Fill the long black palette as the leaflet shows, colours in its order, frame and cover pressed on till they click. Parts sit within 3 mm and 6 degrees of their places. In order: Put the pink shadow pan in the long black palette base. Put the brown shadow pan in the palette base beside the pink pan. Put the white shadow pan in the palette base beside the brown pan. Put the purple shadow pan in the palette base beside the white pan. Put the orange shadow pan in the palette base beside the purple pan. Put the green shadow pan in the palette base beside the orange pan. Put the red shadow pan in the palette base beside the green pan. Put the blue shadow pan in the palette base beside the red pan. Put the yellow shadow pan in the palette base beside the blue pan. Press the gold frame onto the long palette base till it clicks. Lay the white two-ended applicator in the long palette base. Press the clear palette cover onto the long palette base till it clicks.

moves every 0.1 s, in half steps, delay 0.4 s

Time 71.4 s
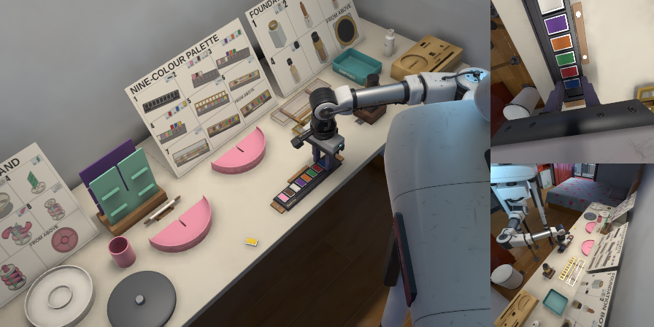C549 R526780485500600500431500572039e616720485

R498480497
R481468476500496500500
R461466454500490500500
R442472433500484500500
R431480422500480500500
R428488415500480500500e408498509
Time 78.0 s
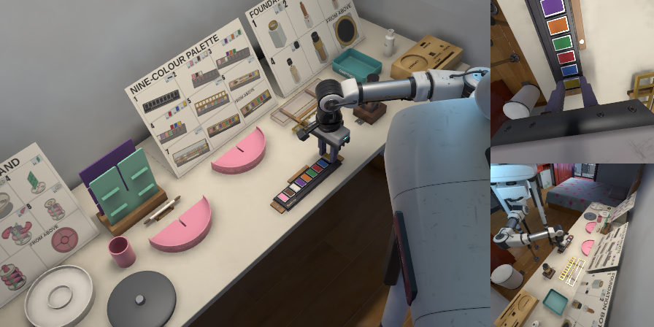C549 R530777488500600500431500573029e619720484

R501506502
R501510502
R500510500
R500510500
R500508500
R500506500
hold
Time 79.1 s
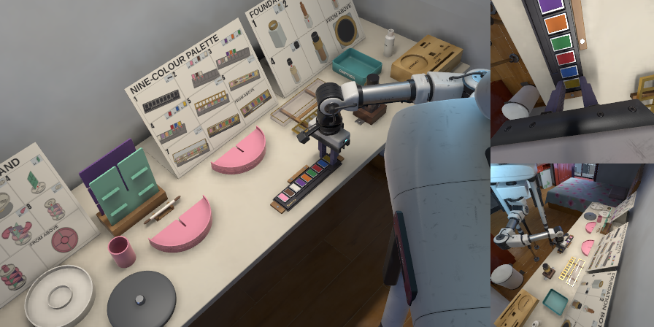C549 R530780489500600500431500573029e620721484

hold
hold
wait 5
R500488500500500500509e503502500
R501476504
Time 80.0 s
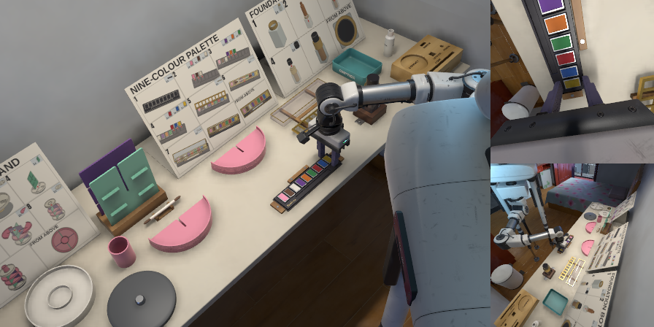C549 R530780489500600500431500573039e620721484

R499470531
R498468562
R496478592
R496486608
R496494615
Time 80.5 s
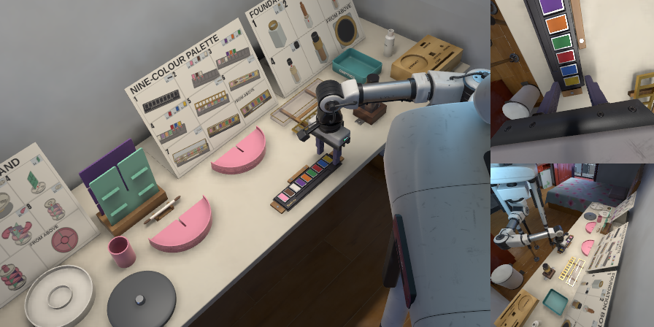C549 R530777489500600500431500573048e620721484

R496498615
R495500613
R496502608
R497510584
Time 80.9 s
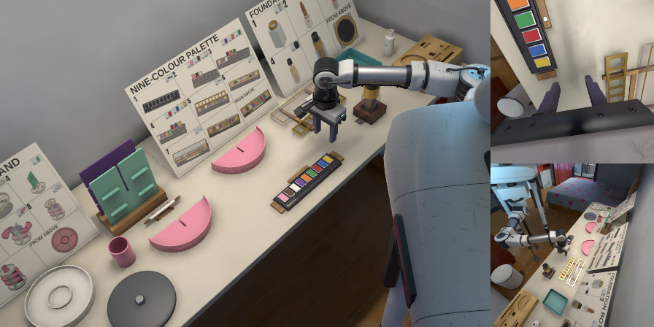C549 R529773511500600500431500573048e615717485

R499516557
R499516528
R499510511
R498506501
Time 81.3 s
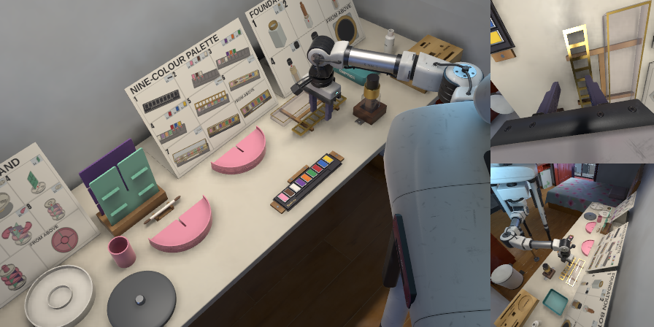C549 R528773530500600499431500573048e608717487

hold
hold
hold
R500510500
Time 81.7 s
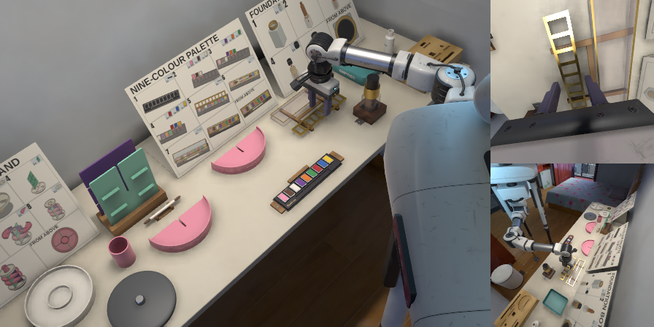C549 R528775535500600500431500573048e604718487

R499518498
R499522498
R500516500
R500508500
hold
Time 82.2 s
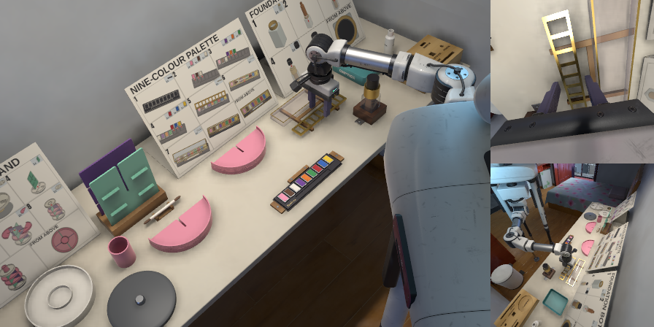C549 R528777535500600500431500573048e604719487

hold
R500500500500500500460
R500500500500500500460
R500500500500500500460
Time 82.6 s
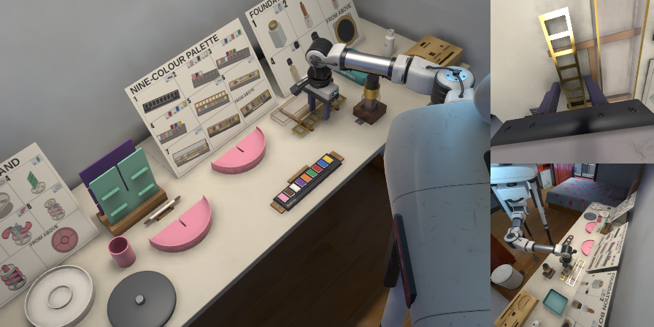C549 R528779535500600500431500573048e604720487

hold
R500500500500500500462
hold
R500498500
R500490500
R499480496
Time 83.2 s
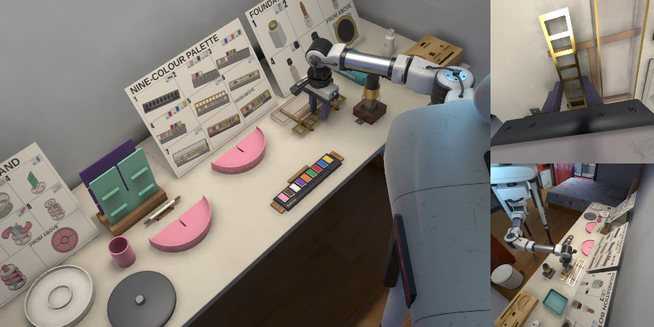C549 R528779535500600500431500573037e604720487

R495472474e506492501
R488468449e514492499
R481474421
R477482403
R475490395
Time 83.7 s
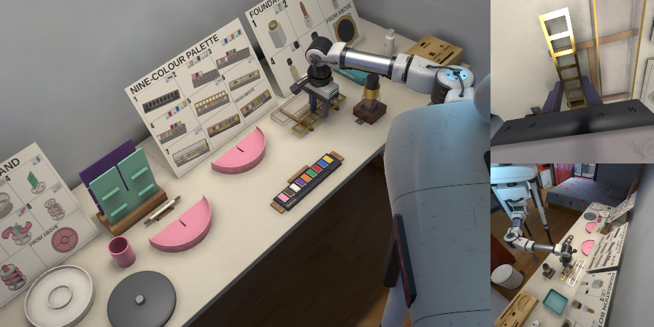C549 R528777535500600500431500573037e604719487

R475492395
R474496393
R473500394
R473504394
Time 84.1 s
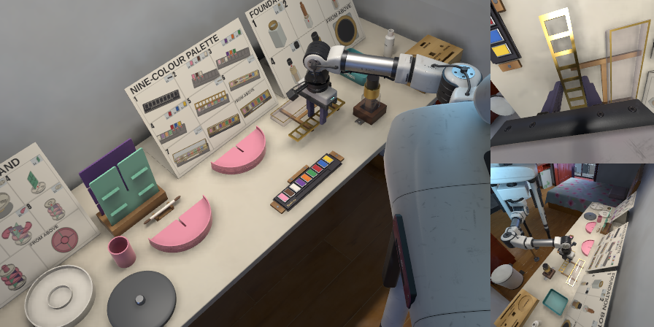C549 R524772521500600501431499573037e608717487

R474508396e481512505
R476512399
R479514405
R483520427
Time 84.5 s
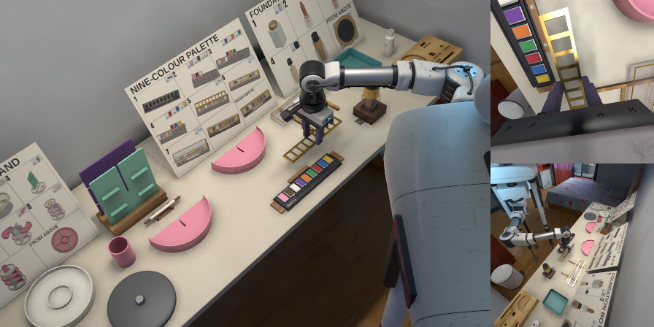C549 R519771499500600501431499573037e608716487

R490522455
R494520479
R498512494
R500504500
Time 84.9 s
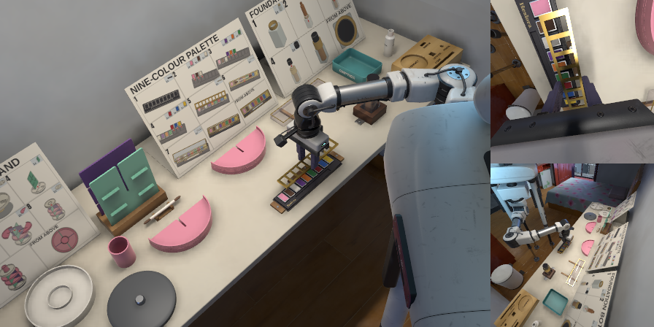C549 R514774477500600501431499573037e603719488

hold
R500500500
hold
hold
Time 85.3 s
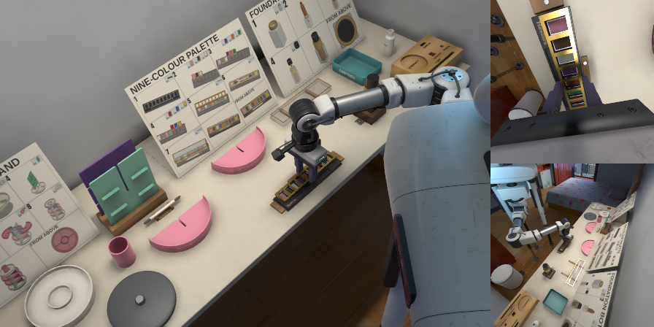C549 R513777473500600500431500573037e602720488

R499502498
R499504498
R499506498
R500508500
R500508500
R500508500
hold
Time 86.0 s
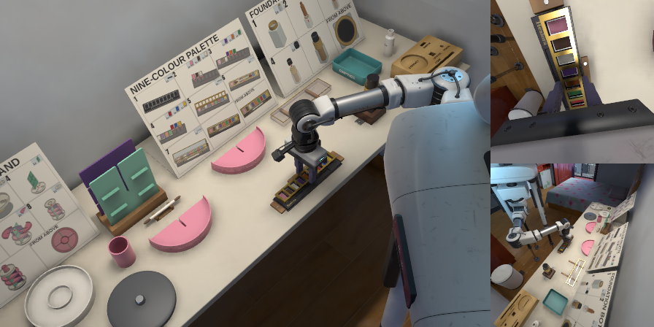C549 R513778473500600500431500573037e601720488

hold
hold
hold
R500506500
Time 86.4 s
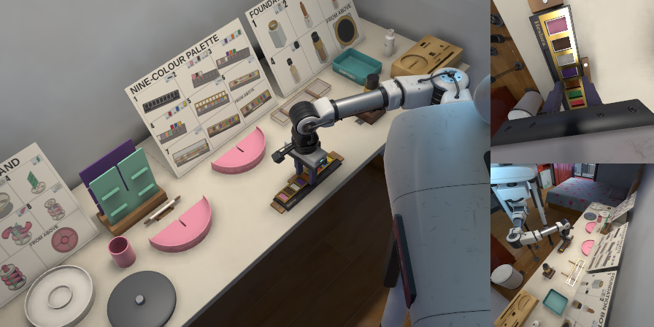C549 R513779473500600500431500573037e601721488

R500510500
R500514500
R500518500
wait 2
R500510500
R500506500
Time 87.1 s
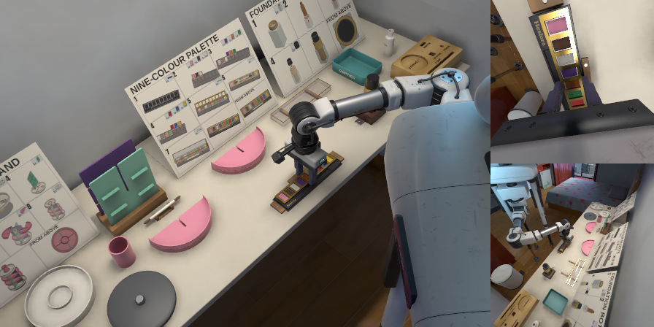C549 R513779473500600500431500573037e601721488

R500502500
R500500500
hold
hold
R500500500501500502510
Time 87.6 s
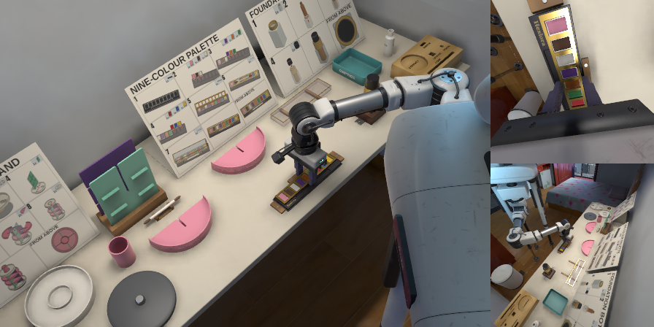C549 R513780473500600500431500573037e601721488

R500500500501500502509
hold
R500500500
hold
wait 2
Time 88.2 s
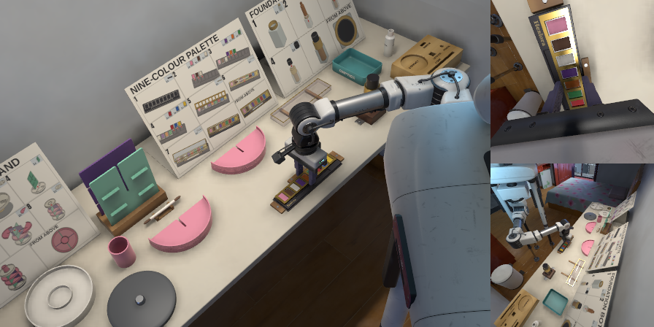C549 R513780473499600501431499573045e602721488

hold
R500488500
R496476498
R475462494501500502500
R449456490504500505500
R422450485506500508500
R407450482508500507500
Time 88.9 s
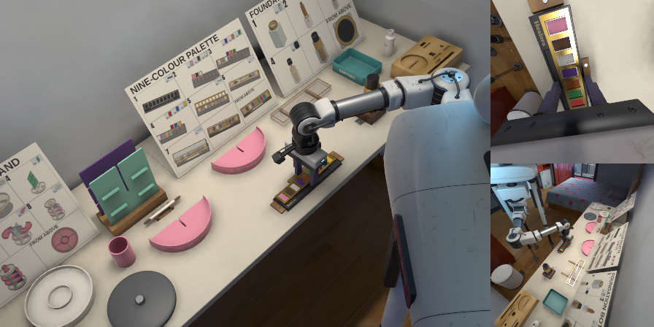C549 R513779473499600501431499573046e602721488

R400450480509500508500
R400452480509500508500e409474488
R403450480510502510500e414480484
R403450480509500508500e411476478
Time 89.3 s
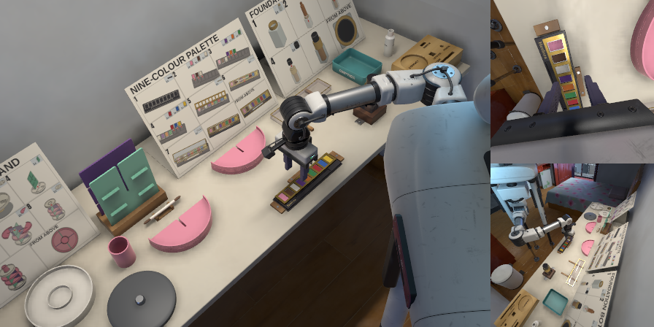C549 R501769470496600504431494573046e589714488

R401450481510500510500
R401452481510500510500
R403450480510500510500
R403450480509500508500
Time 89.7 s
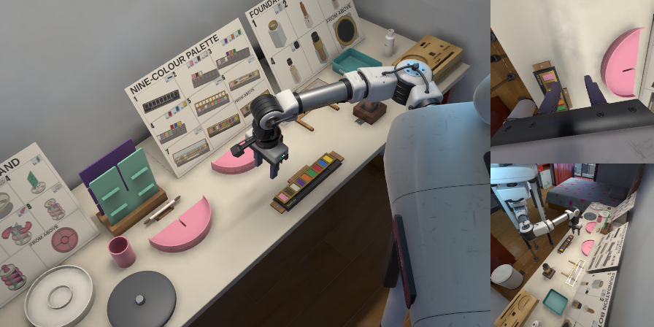C549 R481759466491599510432486572046e570709485

R401450481509500508500
R401452481507500509500
R401450481509500511500
R403450480510500510500
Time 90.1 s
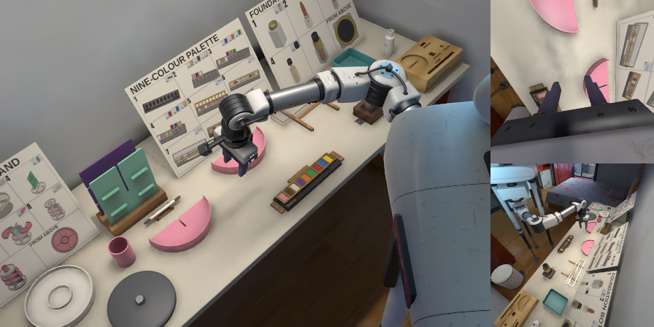C549 R461749463485597517433478571046e553703477

R403450480510500510500
R403452480510500510500
R405452483510500510500
R411456484509500508500
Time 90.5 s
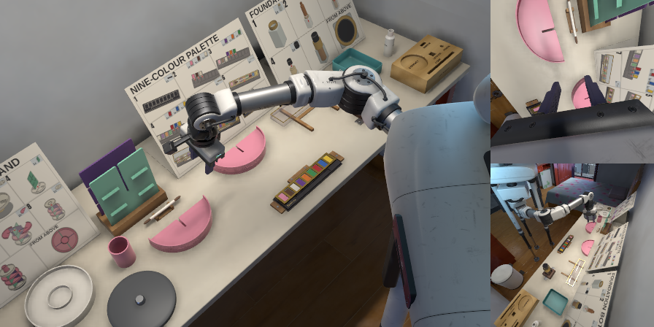C549 R441739459479595522435470570046e537697465

R426472487507500505500
R447488491
R472500497
R491504502
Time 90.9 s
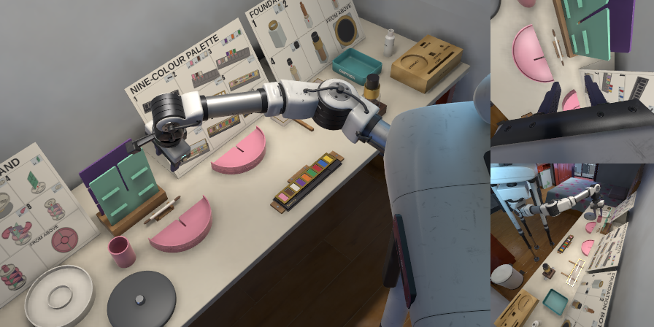C549 R424730455475593527437463568046e526694453

R500506503501500502500
hold
hold
hold
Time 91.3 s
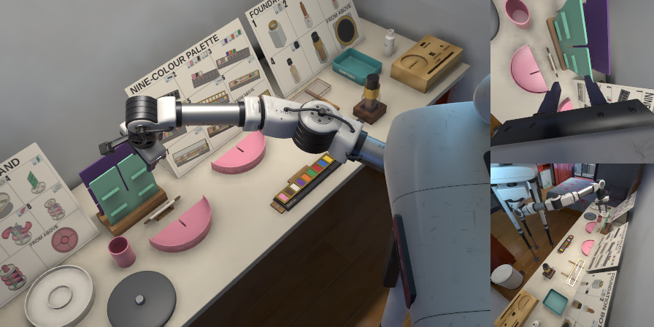C549 R412726453473592529438460567046e516694438

hold
R500496503508500507500
R501492504513500513500
R502496506514500514500
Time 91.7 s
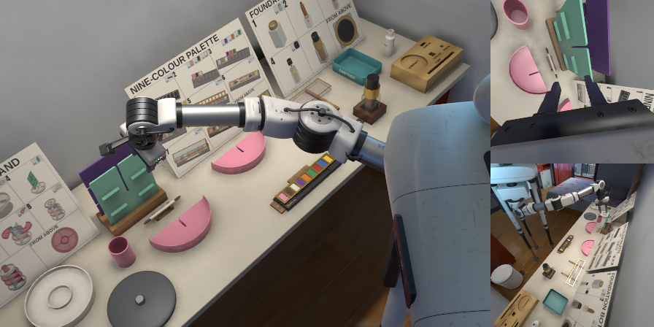C549 R412727453472591530438459567046e516694438

R501506504510500510500
R498512501507500505500
R500510500
hold
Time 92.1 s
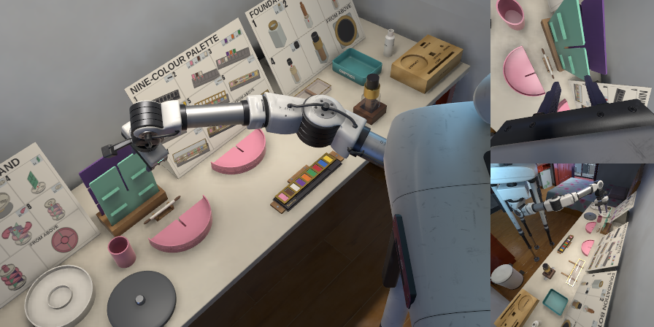C549 R413726454467588535440452564046e519693442

hold
hold
hold
hold
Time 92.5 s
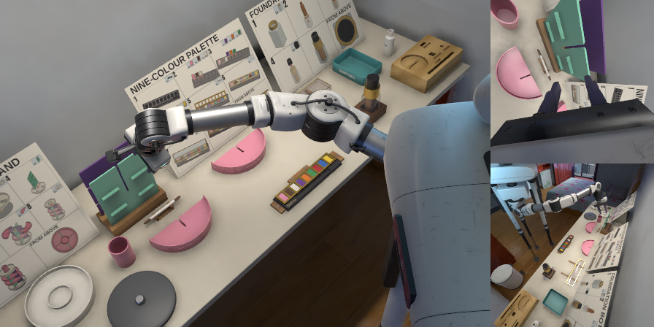C549 R413728454464585538442448562046e521694446

R500498500
R501496502
R503498500
R501502502
R500504500
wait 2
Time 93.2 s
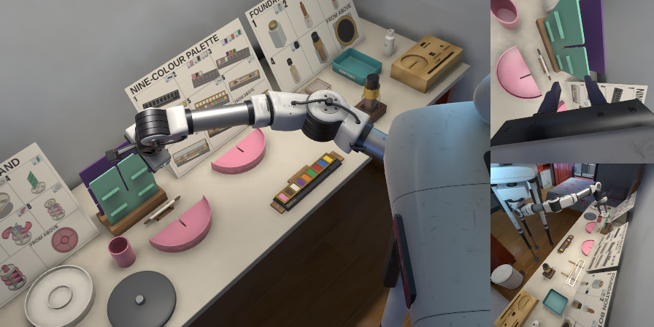C549 R413727454464585538442448562046e521693446

hold
hold
R500492500493500495500
R500486500490500490500
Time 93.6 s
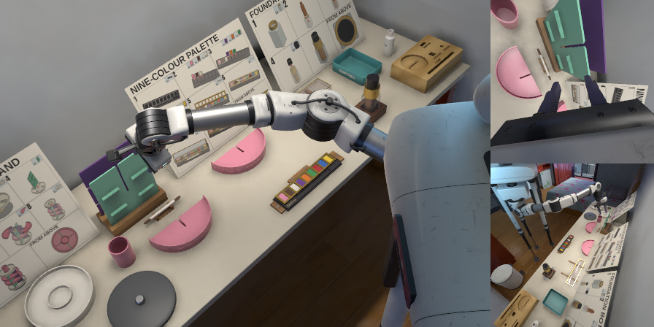C549 R413728454465585538442448562046e521694446

R500488500487500487500
R500498497489500489500
R500506497491500492500
R500508500
R500504500
